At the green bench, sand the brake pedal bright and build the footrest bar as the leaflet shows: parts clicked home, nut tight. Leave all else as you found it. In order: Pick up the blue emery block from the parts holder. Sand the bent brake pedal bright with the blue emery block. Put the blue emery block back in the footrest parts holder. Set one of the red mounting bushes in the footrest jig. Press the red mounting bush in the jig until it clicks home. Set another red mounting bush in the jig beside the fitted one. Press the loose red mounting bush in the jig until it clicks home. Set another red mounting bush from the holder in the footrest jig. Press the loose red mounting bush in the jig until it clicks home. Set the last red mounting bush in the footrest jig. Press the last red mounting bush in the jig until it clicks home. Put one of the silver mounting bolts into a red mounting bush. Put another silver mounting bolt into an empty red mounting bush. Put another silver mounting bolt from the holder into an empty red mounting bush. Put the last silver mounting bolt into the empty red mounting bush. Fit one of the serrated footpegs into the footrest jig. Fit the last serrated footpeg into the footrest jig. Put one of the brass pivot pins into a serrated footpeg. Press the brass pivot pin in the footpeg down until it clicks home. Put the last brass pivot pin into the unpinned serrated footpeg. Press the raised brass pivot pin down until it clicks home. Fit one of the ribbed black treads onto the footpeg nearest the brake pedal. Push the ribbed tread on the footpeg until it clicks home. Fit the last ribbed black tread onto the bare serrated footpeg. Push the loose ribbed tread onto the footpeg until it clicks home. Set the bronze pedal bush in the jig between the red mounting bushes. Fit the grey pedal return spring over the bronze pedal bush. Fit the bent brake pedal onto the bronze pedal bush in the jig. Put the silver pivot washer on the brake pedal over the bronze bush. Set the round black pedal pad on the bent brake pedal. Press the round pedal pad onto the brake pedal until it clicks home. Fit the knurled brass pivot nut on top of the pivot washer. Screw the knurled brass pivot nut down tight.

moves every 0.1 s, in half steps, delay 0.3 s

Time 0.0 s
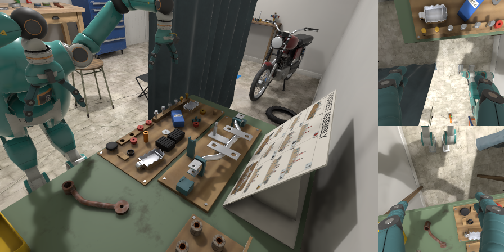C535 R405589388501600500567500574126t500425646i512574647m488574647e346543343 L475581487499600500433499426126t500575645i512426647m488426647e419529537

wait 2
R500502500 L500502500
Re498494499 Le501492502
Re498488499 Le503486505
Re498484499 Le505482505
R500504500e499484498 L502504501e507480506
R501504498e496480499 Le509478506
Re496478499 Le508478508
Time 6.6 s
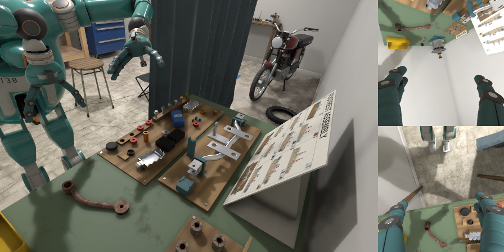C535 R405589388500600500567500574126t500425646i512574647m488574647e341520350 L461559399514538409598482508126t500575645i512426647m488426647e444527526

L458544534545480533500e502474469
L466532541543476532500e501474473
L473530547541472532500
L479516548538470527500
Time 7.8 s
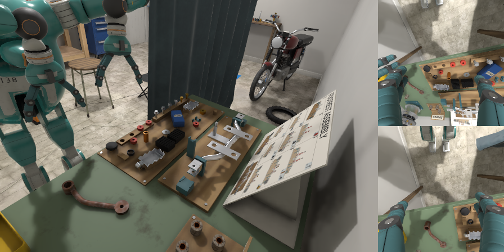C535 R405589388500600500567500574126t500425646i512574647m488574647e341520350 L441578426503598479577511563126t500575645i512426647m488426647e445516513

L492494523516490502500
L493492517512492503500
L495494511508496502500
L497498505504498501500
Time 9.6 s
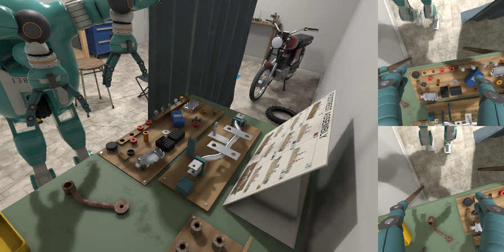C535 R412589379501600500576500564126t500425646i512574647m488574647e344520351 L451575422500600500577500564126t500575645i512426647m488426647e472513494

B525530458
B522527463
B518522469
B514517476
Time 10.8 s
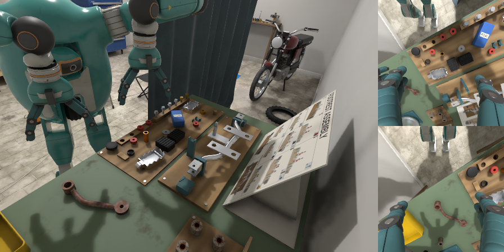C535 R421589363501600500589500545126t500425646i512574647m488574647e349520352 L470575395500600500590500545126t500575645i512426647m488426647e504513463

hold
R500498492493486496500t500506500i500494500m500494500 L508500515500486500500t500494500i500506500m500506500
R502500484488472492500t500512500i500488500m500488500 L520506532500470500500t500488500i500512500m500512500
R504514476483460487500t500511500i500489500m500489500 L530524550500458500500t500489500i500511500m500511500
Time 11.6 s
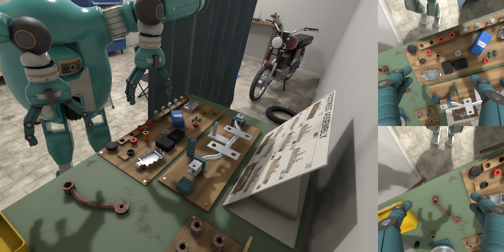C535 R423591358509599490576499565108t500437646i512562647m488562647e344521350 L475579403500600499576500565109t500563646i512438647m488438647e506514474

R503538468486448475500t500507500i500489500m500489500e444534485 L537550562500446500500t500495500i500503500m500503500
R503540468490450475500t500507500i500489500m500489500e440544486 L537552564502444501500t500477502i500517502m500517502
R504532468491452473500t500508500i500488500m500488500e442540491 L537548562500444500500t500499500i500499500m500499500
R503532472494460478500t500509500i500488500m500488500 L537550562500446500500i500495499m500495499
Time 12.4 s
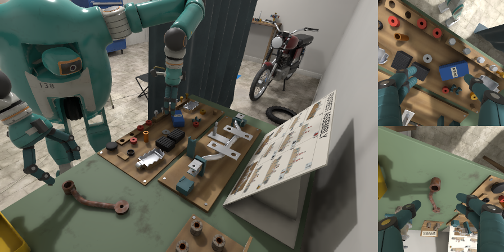C535 R425606345550586493514500599062t500455646i512534647m488534647e324536345 L491601430500600500501500600101t500559646i512441647m488441647e504519502

Rt500516497i500486497m500486497 L504506507
Rt500503500i500498500m500498500
Rt500501501i500504501m500504501
hold
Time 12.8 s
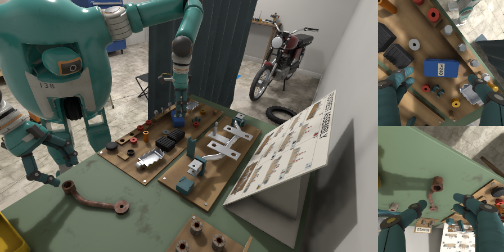C535 R425607345553585495509500600049t500464646i512531647m488531647e323537345 L495606437500600500481500598105t500562646i512439647m488439647e502519506

hold
hold
hold
hold
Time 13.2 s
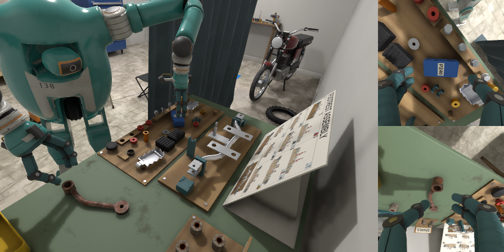C535 R425607345553585495509500600044t500468646i512529647m488529647e323537345 L495606437500600500480500598106t500562646i512439647m488439647e502519507

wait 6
R482500499500502500500 L498498499502498499500t500496500i500503500m500503500
R465500499500504500500 L496498499502496499500t500485501i500511501m500511501
R471500499500504500500 L496498499t500494501i500504501m500504501
Lt500485500i500511501m500511501
Lt500507499i500496499m500496499
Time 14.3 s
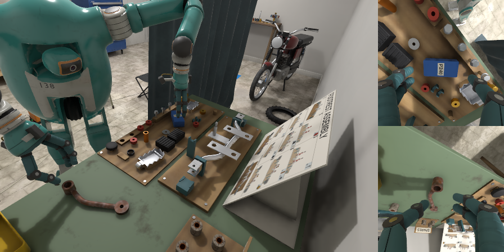C535 R424607345553585495510500600046t500468646i512531647m488531647e322537345 L495606437500600500480500598104t500561646i512440647m488440647e503519506

hold
Lt500510499
hold
hold
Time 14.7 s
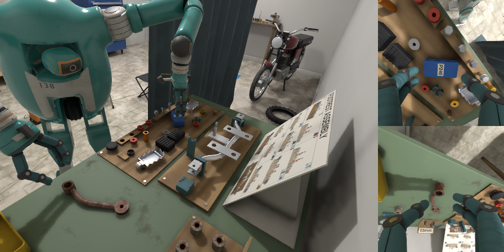C535 R420607344553585494512500599046t500468646i512531647m488531647e318536345 L495606437500600501479499598084t500549646i512449648m488449648e503519506

R503516497500498500500 L502516501
R505532495500496500500 L502534501
R505544495500494500500 L502544501500502500500
R505544495 L502546501
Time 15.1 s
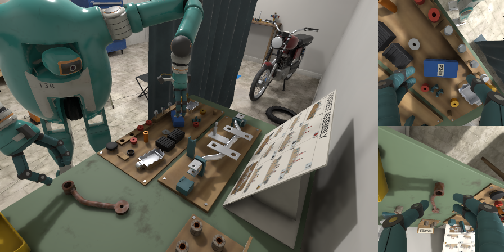C535 R420607344553585494511500599046t500468646i512531647m488531647e319537345 L495606437500600501479500598100t500559646i512442646m488442646e503519505

R503538497500498500500 L501540502
R500532500 L501532502
R500516500 L500518500
hold
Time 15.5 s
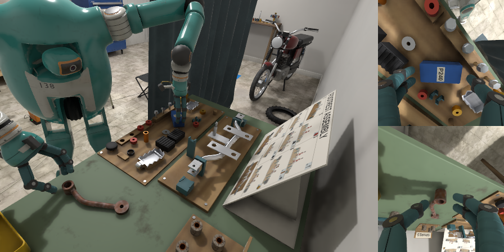C535 R422615343553585496508500600046t500468646i512531647m488531647e320541345 L495614437500600501480499598100t500559646i512442646m488442646e504521502

R500500500
hold
Rt500505500i500496500m500496500 Lt500493500i500505500m500505500
Rt500513500i500488500m500488500 Lt500486500i500513500m500513500
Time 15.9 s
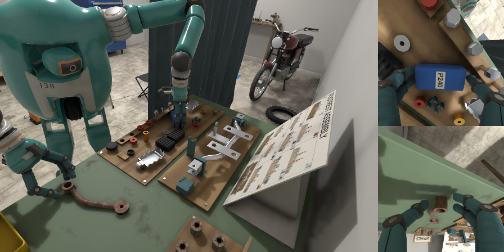C535 R422620343553585496508500600046t500468646i512531647m488531647e321544345 L495619437500600501480499598100t500559646i512442646m488442646e505522501

Rt500513500i500488500m500488500 Li500513500m500513500
Rt500513500i500487500m500487500 Lt500498500i500506500m500506500
Rt500506498i500496499m500496499 Lt500488501i500511501m500511501
Rt500518492i500487495m500486495 Lt500470497i500523499m500523499
Rt500526486i500481491m500479491 Lt500456491i500532496m500532496
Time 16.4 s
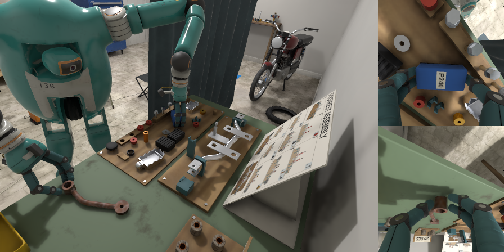C535 R422620343553585496508500600020t500482646i512519647m488519647e321544345 L495619437500600501480499598086t500553646i512449646m488449646e505522501

Ri500483493 Lt500457491i500532496
Rt500510494i500491496m500489495 Lt500455489i500536494m500536494
Rt500486508i500508505m500508504
hold
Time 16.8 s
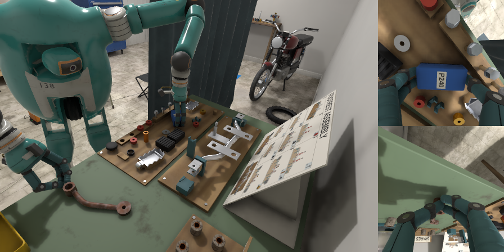C535 R422620343553585496508500600000t500500638i512505642m488505642e321544345 L495619437500600501480499598083t500551646i512451647m488451647e505522501

Rt500488506
Rt500494503
Rt500496502m500501501
Rt500497501
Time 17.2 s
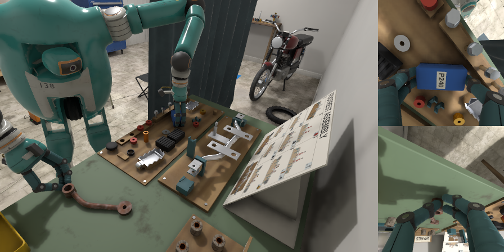C535 R422620343553585496508500600006t500489645i512512646m488512646e321544345 L495619437500600501480499598083t500551645i512451646m488451646e505522501

hold
Rt500500499
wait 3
Rt500494500i500506500m500506500 L496470491
R501500498t500486500i500515500m500515500 L492440477
R499500496t500484500i500517500m500517500 L481434454500502500500
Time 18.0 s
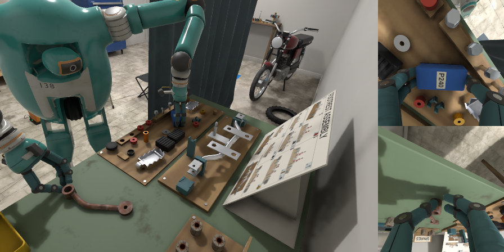C535 R422620343553585496508500600011t500485645i512513646m488513647e321544345 L495619437500600501480499598083t500551645i512451646m488451646e505522501

R499500496m500512500 L473444431500504500500
R500500494 L470462413500506500500
R500500492 L466482404500506500500
R500500494 L462494401499506502500
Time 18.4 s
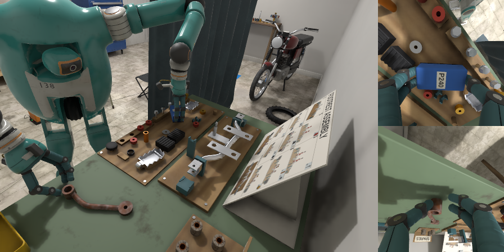C535 R422620343553585496508500600039t500471645i512527647m488527647e321544345 L492607430500600501481500598083t500551645i512451646m488451646e506521496

R500500494 L464500401e503508395
R500500492 L464500401498504499500
R505500491500498500500 L464500401498506499500
R510498494500494500500 L462500403500506500500
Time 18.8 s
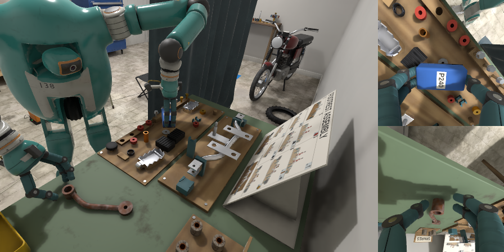C535 R422620342553585496508500600045t500468645i512531647m488531647e321544345 L485604409500600501485499599083t500551645i512451646m488451646e509523474

R515500498500492500500 L462500401500506500500
R517500498500492500500 L464498401498506499500
R517500498500494500500 L466500404498506499500e462510411
R517500498500494500500 L464500403e453508413
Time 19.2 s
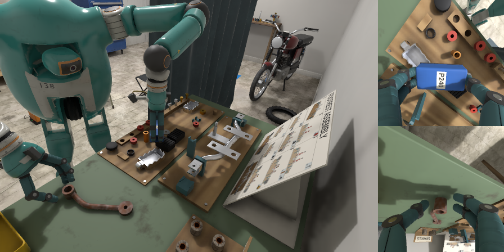C535 R423620340553585497505500600046t500468645i512531647m488531647e323545345 L476604388500600501489499599083t500551645i512451646m488451646e505526451

R513502499500494500500 L464500403498504499500
R506502500 L464498401498506499500
R504502501 L464502403500506500500
L464498401498506499500
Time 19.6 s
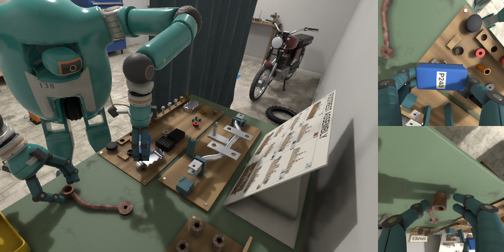C535 R427620340553585500500500600046t500468645i512531647m488531647e326545345 L468604366500600501493499600083t500551645i512451646m488451646e495529431

L466502404498506499500
L470520413498504499500
L476538429498502499500
L488552460
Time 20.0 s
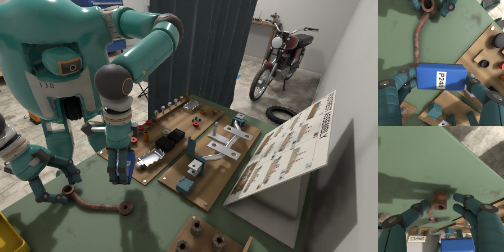C535 R428620340553585501499500600046t500468645i512531647m488531647e326546345 L461604347500600501497499600083t500551645i512451646m488451646e483533418

L498552485
L504532499499500498500
L504512501
hold
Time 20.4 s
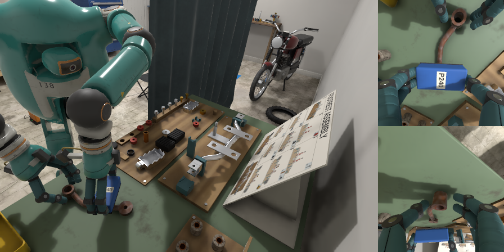C535 R427620340553585501499500600046t500468645i512531647m488531647e326546345 L455611332499600501499499600083t500551645i512451646m488451646e465542405

hold
Rt500504500i500496500m500495500
Rt500512500i500488500m500488500 L500498500
Ri500488500m500488500
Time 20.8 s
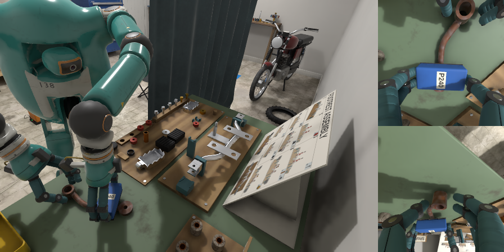C535 R427620340553585501499500600046t500468645i512531647m488531647e326546345 L455616332500600500499500600083t500551645i512451646m488451646e464544405

Rt500512500i500488500m500487500
Rt500503499i500498499m500497499
Rt500514494i500490496m500490495
Rt500527485i500480491m500479490
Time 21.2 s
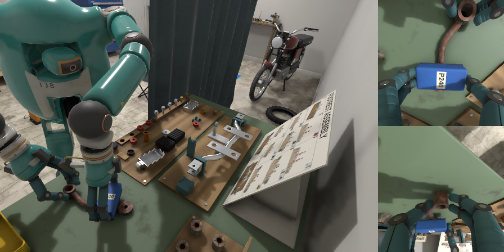C535 R427620340553585501499500600025t500478645i512521647m488520647e326546345 L455615332500600500499500600083t500551645i512451646m488451646e464544405

Rt500534479i500473487m500473487
Rt500533480
Rt500533481i500471487m500471487
Rm500471486
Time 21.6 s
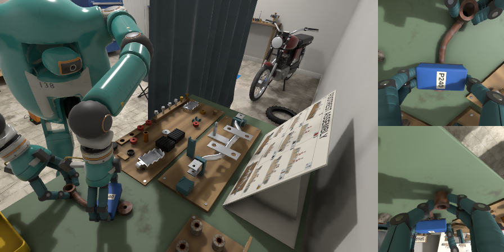C535 R427620340553585501499500600019t500482644i512519646m488518646e326546345 L455615332500600500499500600083t500551645i512451646m488451646e464544405

hold
hold
Rt500531483i500473488m500473487
Rt500526487i500477490m500478490
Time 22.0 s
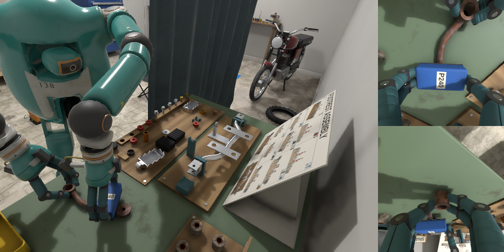C535 R427620340552585501499500600018t500483643i512519646m488517646e327546345 L455615332500600500499500600083t500551645i512451646m488451646e464544405

Rt500523490i500479492m500480492 L500504500
L500508500
Rt500524489 L500508500
L498508501
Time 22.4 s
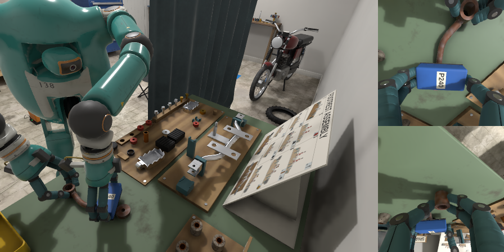C535 R427620340552585501499500600019t500482644i512519646m488517646e327546345 L455615332500600500499500600083t500551645i512451646m488451646e464544405

L483508502500502500500
L468510502
L452510500500502500500
Rt500528486i500476490m500478490 L442510501
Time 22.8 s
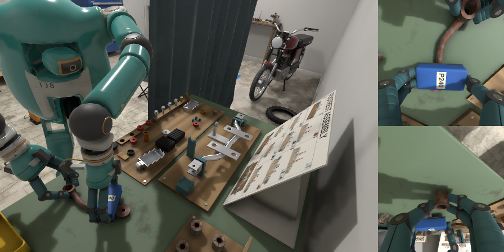C535 R427620340552585501499500600019t500482644i512519646m488517646e327546345 L455617332500600500499500600083t500551645i512450646m488451646e464545405

Rt500531483i500474488m500476488 L444510501
Rt500534480i500471487m500473487 L458510501
Rm500474487 L487510501
L518510503
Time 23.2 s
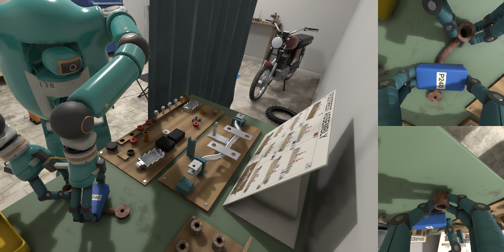C535 R427620340553585501499499600018t500482644i512518646m488516646e326546345 L444617332500600499500501600083t500551645i512451646m488451646e461545404

Ri500472487 L545508504
R501498498498500499500t500532482i500474488m500476489 L562508502
Rt500527486i500478491m500480491 L555506502
Rt500524488i500480492m500482492 L543506503
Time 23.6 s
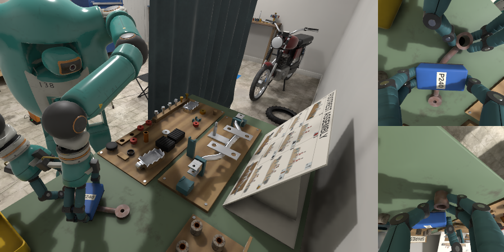C535 R427620340553585501499499600018t500482644i512518645m488516645e327546345 L445617332500600500501500600083t500551645i512451646m488451646e461545404

L510506501
L479506501
L454508500
L442508499
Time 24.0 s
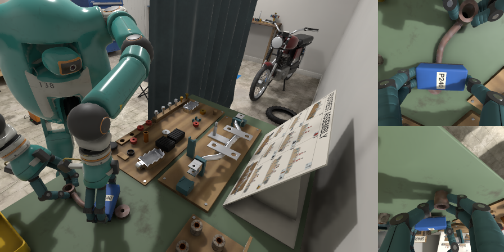C535 R427620340553585501499500600018t500482644i512518645m488516646e326546345 L454617332500600500500500600083t500551645i512451646m488451646e464546405

Rt500526487i500478491m500481492 L446508500
Rt500530484i500475489m500478490 L458510501
Rt500533481i500473488m500475488 L489510503
Rt500534480i500472487m500474487 L520510503
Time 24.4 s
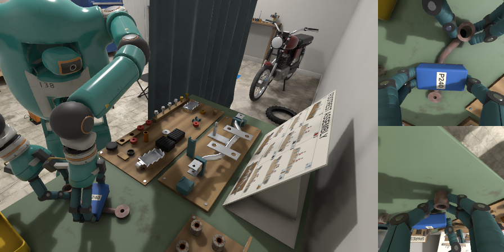C535 R427620340553585501499500600018t500482644i512518645m488516646e326546345 L444617332500600499500501600083t500551645i512451646m488451646e461546404

L545510502
Rt500530484i500475489m500478490 L560508502
Rt500524488i500480492m500482492 L555508502
L543508503
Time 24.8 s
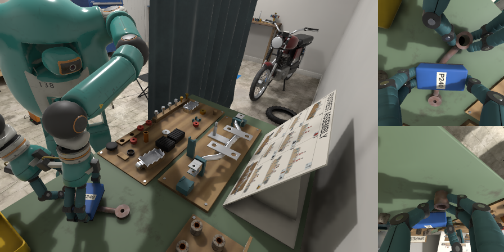C535 R427620340553585501499500600018t500482644i512518645m488516646e326546345 L445617332500600500501500600083t500551645i512451646m488451646e461546404

L512506503
L481506501
L454508500
Rt500526487i500478491m500481492 L442508501
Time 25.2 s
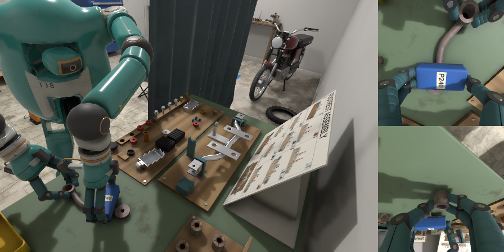C535 R427620340553585501499500600019t500482644i512518645m488516646e326546345 L454617332500600499500501600083t500551645i512451646m488451646e464547405

Rt500530484i500475489m500478490 L446508502
Rt500533481i500473487m500475488 L458510501
Rt500534480i500471487m500474487 L489510501
L520510503
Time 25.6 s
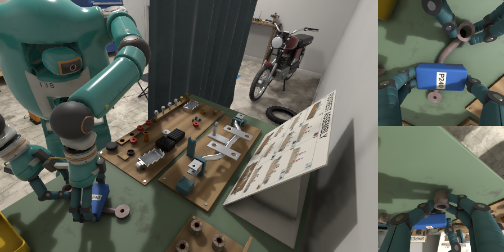C535 R427620340553585501499500600018t500482644i512518645m488516646e326546345 L444617332500600499500501600083t500551645i512451646m488451646e462546404

L545510502
Rt500530484i500475489m500478490 L560508502
Rt500524488i500480492m500482492 L555508502
L543508503
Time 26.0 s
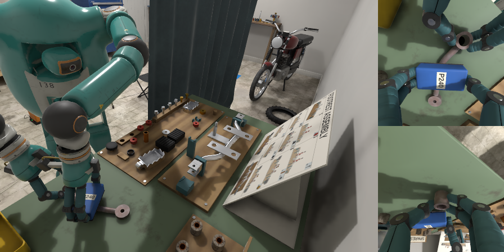C535 R427620340553585501499500600018t500482644i512518645m488516646e326546345 L445617332500600499501501600083t500551645i512451646m488451646e461547404

L512506503
L481508503
L454508500
L442508501
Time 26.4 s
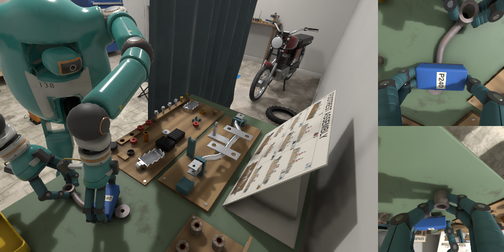C535 R427620340553585501499500600018t500482644i512518645m488516646e326546345 L454617332500600499500501600083t500551645i512451646m488451646e465547406

Rt500526487i500478491m500481492 L446510502
Rt500530484i500475489m500478490 L458510501
Rt500533481i500473487m500476488 L489510501
Rt500534480i500471487m500474488 L520510501
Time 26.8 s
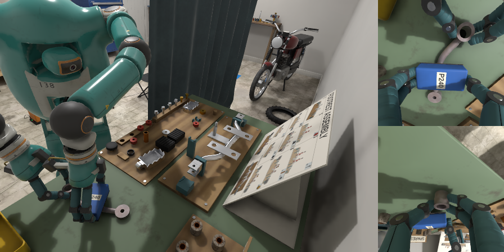C535 R427620340553585501499500600018t500482644i512518645m488516646e326546345 L444617332500600499500501600083t500551645i512451646m488451646e462547404

L545510502
Rt500530484i500475489m500478490 L559510503
Rt500524488i500480492m500483492 L555508502
L543508501
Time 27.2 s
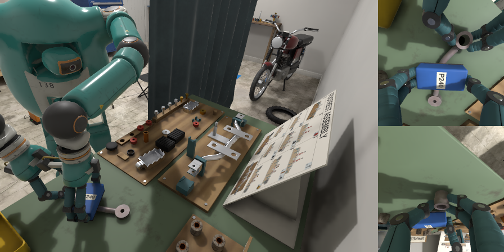C535 R427620340553585501499500600018t500482644i512518645m488516646e327546345 L446617332500600499500501600083t500551645i512451646m488451646e462548405

L512508501
L481508503
L454508502
L442508501
